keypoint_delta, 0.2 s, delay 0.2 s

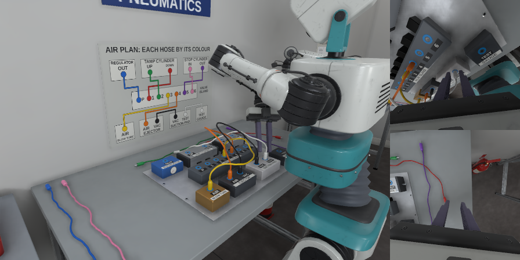R 472 292 1267, -2 100 -1, 86 2 50, 36. L 279 388 883, -1 86 -50, 100 3 4, 27. Base. Camera 462, 0 33 94, 100 -1 0

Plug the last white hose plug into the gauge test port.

R428513463483497503481503507 L452426506513518539496518530
